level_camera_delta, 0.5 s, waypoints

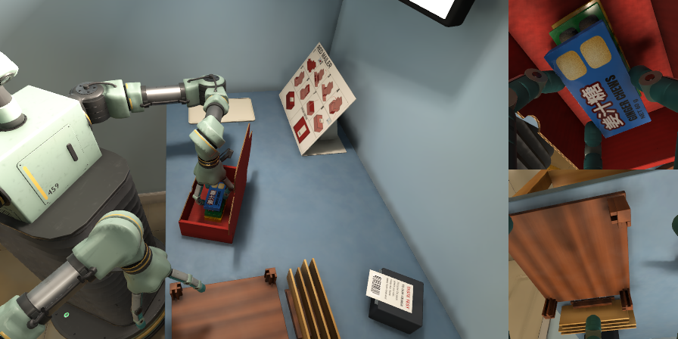R -163 715 275, 20 98 1, 50 -11 86, 142, tips 0 -82 147, 71 41 147, -70 41 147. L -94 793 613, 0 100 1, 99 0 -14, 63, tips 0 43 147, 30 -19 146, -34 -20 146. Base. Camera 870, 4 74 67, 100 -5 0

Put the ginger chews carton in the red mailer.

R500500500501500500500t500500500i499500500m501500500 L500525499500500500505t500503500i503498500m497499500 B500500500
